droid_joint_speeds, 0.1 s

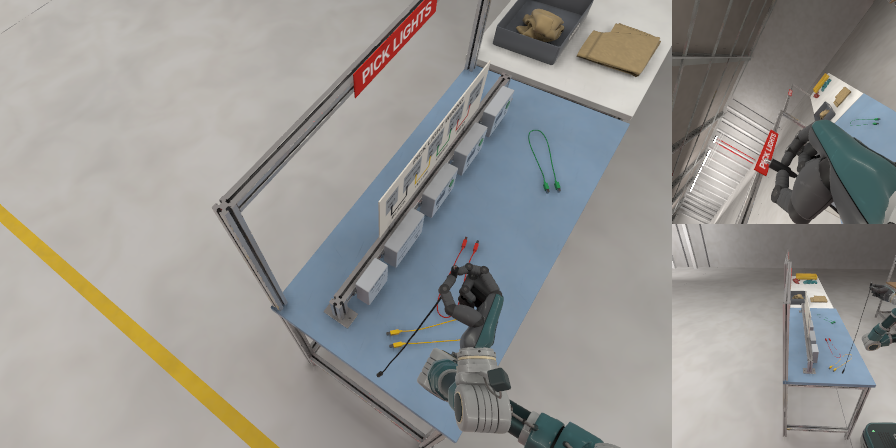R joints 71 6 -15 126 -62 -106 89, 461 -280 1540, 92 -38 12, -38 -92 0, 1, tips 18 34 106, 19 56 108, 6 45 63, -10 43 56, -22 42 50. Torso joints 797. Base. Camera 407 56 2252, 34 -38 -86, -83 -55 -9

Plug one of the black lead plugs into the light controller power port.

[0.01, -0.01, -0.02, 0.00, -0.02, -0.01, -0.01, 1.00, 0.000, 0.000, 0.000, 0.000, 0.000, 0.000, 0.000, 0.000, 0.000, 0.000, 0.000, 0.000, 0.000, 0.000, 0.000, 0.000, -0.009, -0.148, -0.07]
